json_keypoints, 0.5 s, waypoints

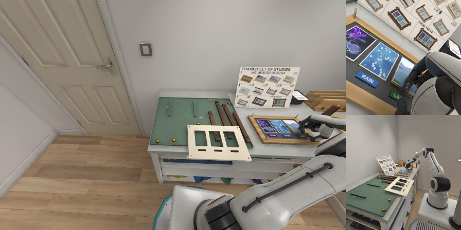R 533 -555 31, -4 2 -100, 100 8 -3, 4, tips 24 49 155, 26 83 157, 9 64 89, -14 61 79, -31 60 72. Base. Camera 21 166 609, 70 10 -71, 15 -99 0
{"arm": {"points": [537.3, -557.6, 151.2, 521.1, -555.8, 31.7, 544.6, -553.9, 30.9], "thumb": [24.1, 48.5, 155.3], "index": [25.9, 82.9, 156.7], "middle": [9.3, 64.1, 88.8], "ring": [-14.0, 61.5, 79.4], "little": [-31.1, 59.5, 72.2]}, "base": [0.0, 0.0, 0.000]}

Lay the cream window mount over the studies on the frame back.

{"arm": {"points": [536.6, -557.9, 215.8, 521.5, -556.3, 96.1, 545.5, -554.4, 95.6], "thumb": [24.0, 48.7, 155.3], "index": [25.6, 83.9, 156.5], "middle": [9.3, 63.0, 97.2], "ring": [-14.0, 60.3, 85.1], "little": [-30.7, 56.4, 77.4]}, "base": [0.1, 0.0, 0.000]}
